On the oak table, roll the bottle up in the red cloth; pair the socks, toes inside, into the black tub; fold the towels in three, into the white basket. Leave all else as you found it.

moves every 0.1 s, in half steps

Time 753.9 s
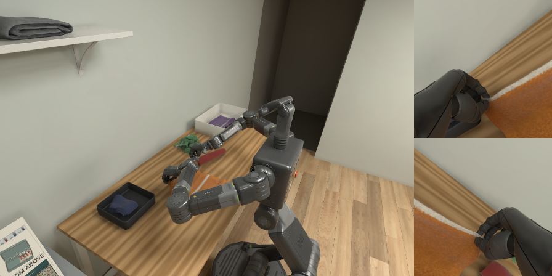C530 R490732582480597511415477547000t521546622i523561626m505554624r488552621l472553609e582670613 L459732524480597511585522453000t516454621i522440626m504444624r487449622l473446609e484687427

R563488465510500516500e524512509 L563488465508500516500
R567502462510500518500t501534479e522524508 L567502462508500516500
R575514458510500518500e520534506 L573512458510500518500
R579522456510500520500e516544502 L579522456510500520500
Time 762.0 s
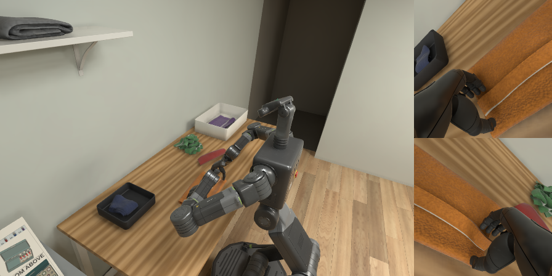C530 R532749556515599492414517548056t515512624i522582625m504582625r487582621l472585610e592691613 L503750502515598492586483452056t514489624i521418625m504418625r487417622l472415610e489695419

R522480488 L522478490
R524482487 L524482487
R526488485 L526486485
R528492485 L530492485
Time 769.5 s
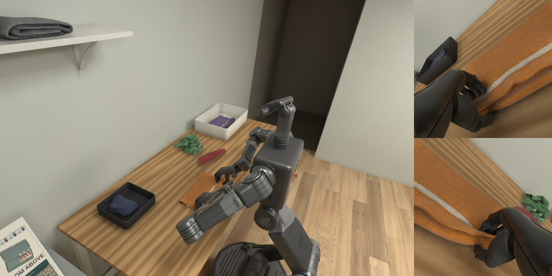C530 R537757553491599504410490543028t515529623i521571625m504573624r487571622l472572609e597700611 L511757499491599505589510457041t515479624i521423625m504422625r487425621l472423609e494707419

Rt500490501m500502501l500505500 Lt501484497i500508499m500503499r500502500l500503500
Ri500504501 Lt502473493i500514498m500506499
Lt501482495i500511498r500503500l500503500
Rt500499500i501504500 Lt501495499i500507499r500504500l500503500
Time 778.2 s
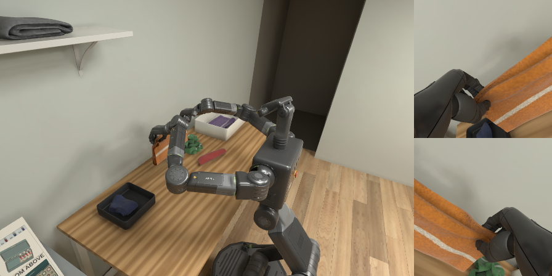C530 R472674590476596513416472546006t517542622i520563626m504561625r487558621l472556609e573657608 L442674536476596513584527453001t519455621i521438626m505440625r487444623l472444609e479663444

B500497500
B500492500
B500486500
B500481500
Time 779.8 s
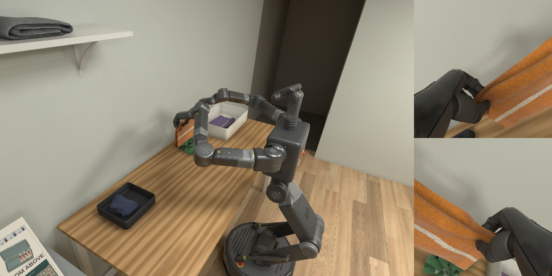C530 R500674641476596513416472546006t517542622i520563626m504561625r487558621l472556609e600657659 L470674587476596513584527453001t519455621i521438626m505440625r487444623l472444609e507663495

B501433500
B501431501
B502430501
B502428500
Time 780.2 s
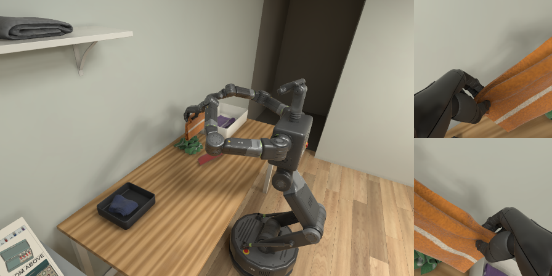C530 R513674666476596513416472546006t517542622i520563626m504561625r487558621l472556609e614657685 L484674612476596513584527453001t519455621i521438626m505440625r487444623l472444609e521663520

B501429500
B501428500
B501428501
B501428500
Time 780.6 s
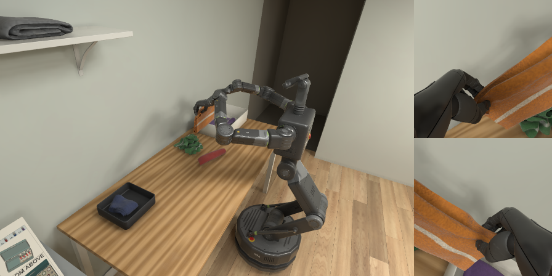C530 R528674693476596513416472546006t517542622i520563626m504561625r487558621l472556609e628657711 L498674639476596513584527453001t519455621i521438626m505440625r487444623l472444609e536663547

B501428500
B501431500
B501432501
B501434501
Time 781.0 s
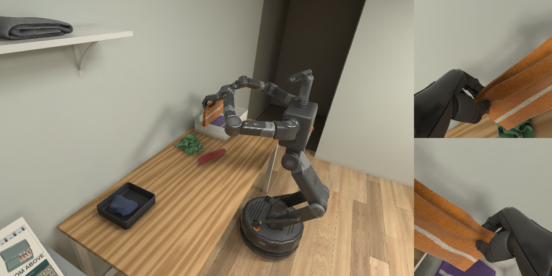C530 R542674720476596513416472546006t517542622i520563626m504561625r487558621l472556609e642657737 L513674665476596513584527453001t519455621i521438626m505440625r487444623l472444609e550663573

B502436500
B502440500
B501441500
B501444501
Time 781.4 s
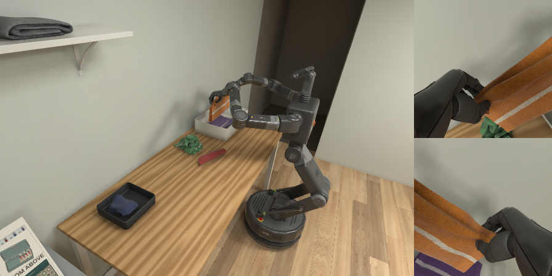C530 R554674742476596513416472546006t517542622i520563626m504561625r487558621l472556609e654657760 L524674688476596513584527454001t519455621i521438626m505440625r487444623l472444609e562663596

B501448500
B501452500
B500457500
B500461500
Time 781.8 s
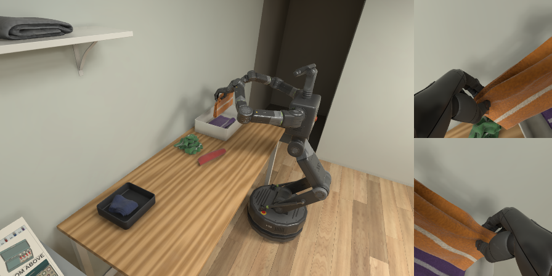C530 R564674761475596513416472546006t517542622i520563626m504561625r487558621l472556609e664657778 L535674706476596513584527454001t519455621i521438626m505440625r487444623l472444609e572663614

B501464500
B501469500
B501475500
B500479500
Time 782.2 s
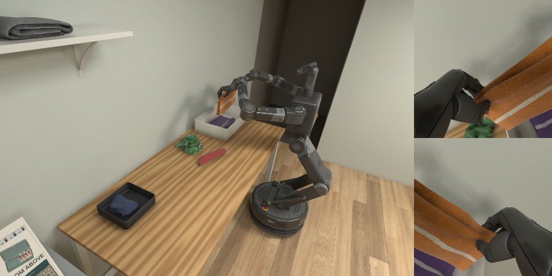C530 R570674772475596513416472546006t517542622i520563626m504561625r487558621l472556609e670657790 L541674718476596513584527454001t519455621i521438626m505440625r487444623l472444609e578663625

B500484501
B500489501
hold
hold
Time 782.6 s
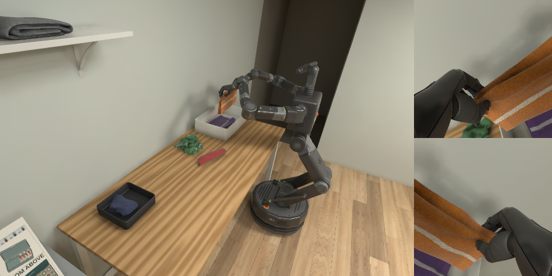C530 R573674776475596513415472546006t517542622i520563626m504561625r487558621l472556609e673657794 L543674722476596513584527454001t519455621i521438626m505440625r487444623l472444609e581663629

hold
Lm500512495
hold
hold
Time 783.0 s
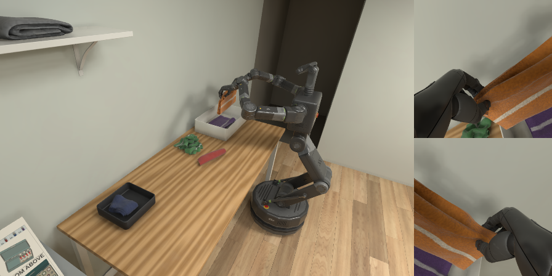C530 R572674776476596513415472546006t517542622i520563626m504561625r487558621l472556609e672657794 L542674721476596513584527454001t519455621i521438626m505440625r487444623l472444609e580663629

Li498527488l500501500
hold
hold
hold
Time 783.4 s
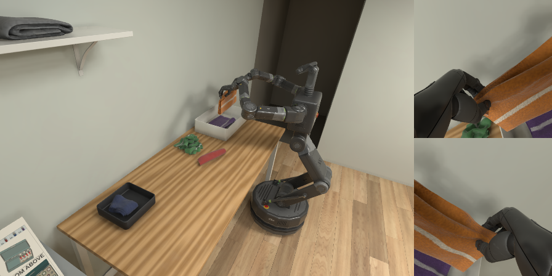C530 R572674776476596513415472546006t517542622i520563626m504561625r487558621l472556609e673657794 L543674721476596513584527454001t520456621i523438626m505441625r487444623l472444609e580663629

hold
hold
R484504512502500502500 L484504512502500502500
R467510527504500506500 L465510529502500506500
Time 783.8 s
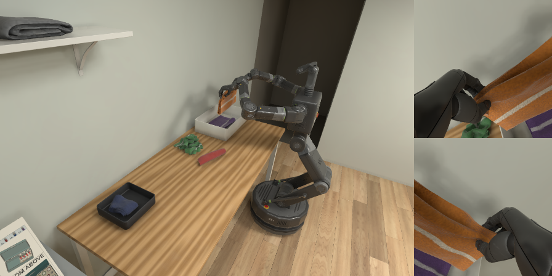C530 R571674776475596513416472546006t517542622i520563626m504561625r487558621l472556609e672657794 L542674722476596513584528454001t520456621i523438626m505441625r487444623l472445609e580663630

R447520543504502508500 L445520545504500508500
R437522551504502510500 L437522553506500510500
R431526558506502512500 L431524558506500512500
R433526556506500512500 L431526556506502512500
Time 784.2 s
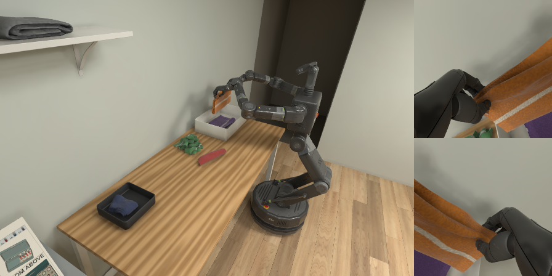C530 R559679786471594516418466545006t517542622i520563626m504561625r487558621l472556609e668661791 L530679732471594516583533455001t520455621i523438626m505441625r487444623l472445609e581666639

R439530551506500512500e472518479 L435530551506502512500e509510554
R445532543506500512500m500487494e474516479 L443532543506500512500
R455538535506500512500 L453538537506500512500
R463546529506500512500 L463546529506500512500
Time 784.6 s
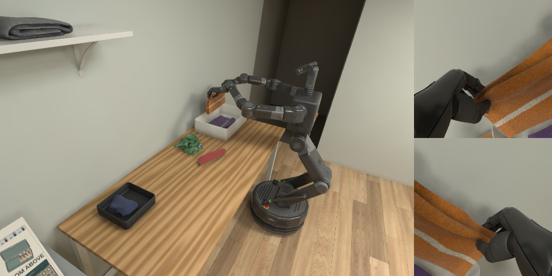C530 R548686795464591519420459544006t516542622i520563627m504561625r487558621l472556609e663664787 L518685741465591519580540455001t520455621i523438626m505440625r487444623l472445609e583668648

R467556525506500510500 L467556525506500510500
R469562523506502510500 L471562523506500510500
R472566521506502510500 L472568521506500510500
R478568516504500510500 L478568516504500510500
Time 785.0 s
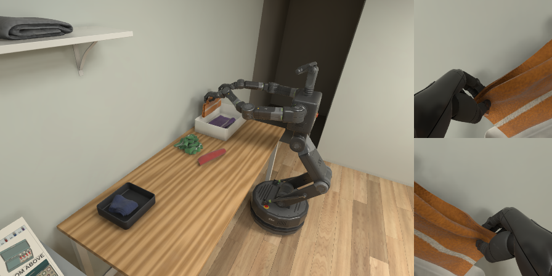C530 R541697800459588523423453543005t516542622i520563627m503562626r487558621l472556609e659672784 L511697746459588523577547457001t520455621i523438626m505440625r487444623l472445609e585675653

R484564512504500508500 L484564512504500506500
R490556508 L490556506502500504500
R498548502 L498548502e508518512
R504542498 L504542496
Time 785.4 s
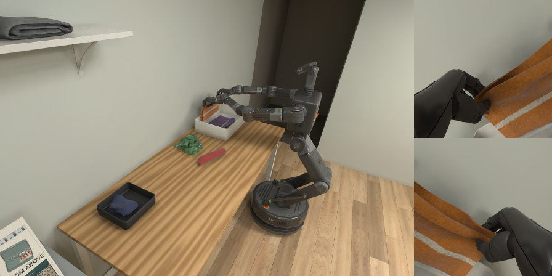C530 R539709803457587524424450542005t516542622i520563627m503562626r487558621l472556609e658678781 L509709748457587524576550457001t520455621i523438626m505440625r487444623l472445609e587681657

R508536494500500500500 L508536494
R512532494498500498500e502510498 L512534492500500498500
R514530492498500496500 L514532492498500496500
R516532492498500496500 L516532490498500494500
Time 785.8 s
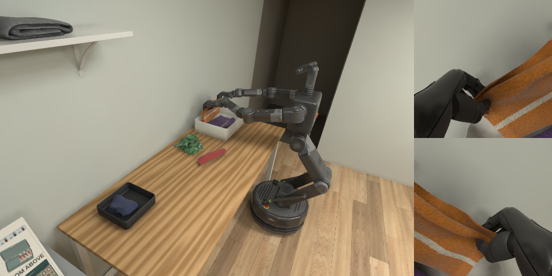C530 R540716802458588523423452542005t516542622i520563627m503562626r487558621l472556609e659681782 L510716747457587524576549457001t520455621i523438626m505440625r487444623l472445609e587684655

R520536488498500494500 L520534488496500494500
R526534487496500492500 L524534485496500492500
R532532483496500490500 L532534483496500492500
R538536481494500490500 L538536479494500488500
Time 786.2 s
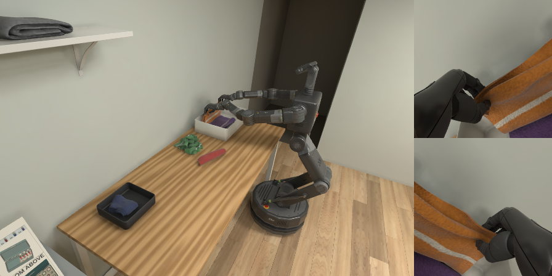C530 R544724799462590521421457544005t516542622i520563627m503562626r487558621l472556609e662684783 L514724745462590521579544456001t520455621i523438626m505440625r487444623l472445609e587687652

R541536475494500488500 L541534477494500488500
R543536475492500486500 L543536475492500486500
R545536475494500486500 L543536475494500486500
R543536477494500486500e518506514 L543536475494500486500
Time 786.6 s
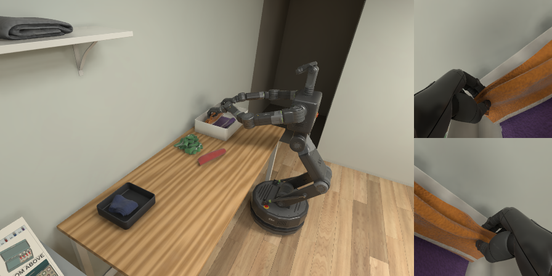C530 R553731795469594517418465545006t516542622i520563626m503561625r487558621l472556609e666687786 L522731741469594517582535454001t520455621i523438626m505441625r487444623l472445609e587691647

R541536477494500488500e518504514 L541538475494500488500
R541538477494500488500 L543538477492500488500e500510480
R543542475494500488500 L543542475494500488500e500510480
R545542475492500488500 L545540475494500488500
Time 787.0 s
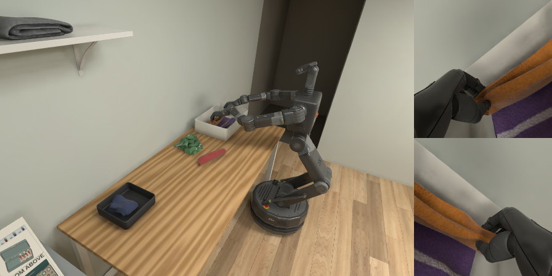C530 R561739790477596513416473547006t516541622i520563626m503561625r487558620l472556609e670688789 L531739736477596513584526453001t520455621i523438626m505441625r487445623l472445609e587693642

R543540475494500488500t505536478 L541540475494500488500
R541536477494500490500 L539536477494500490500
R534532481496500492500 L534532481496500492500
R528524485496500494500 L528526485496500494500
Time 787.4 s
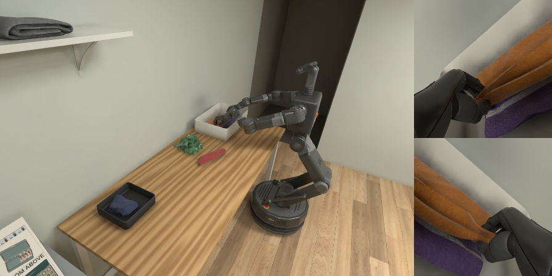C530 R568747786483598509414481548006t516541623i520562626m503561625r487558620l472556609e674691790 L538747732483598509586519452001t520455621i523438626m505441625r487445623l472445609e587697638

R520518488l501499500 L520518490t502467480
R516512492 L516512492
R512508494500500498500 L512508494
R508506496 L510506494r500502499
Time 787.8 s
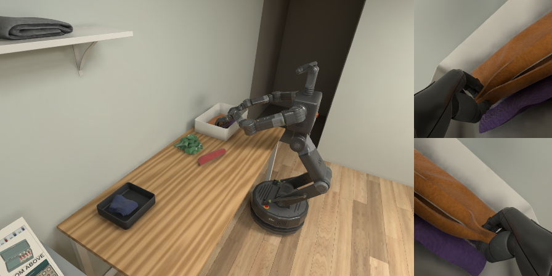C530 R571750784484598508414482548006t516541623i520562626m503561625r487558620l473555609e676693791 L541750730484598508586518452001t520455622i523438626m505441625r487445623l472445609e588698637

Li496528488
hold
hold
Lt502466479m500512495r501503499l500501500
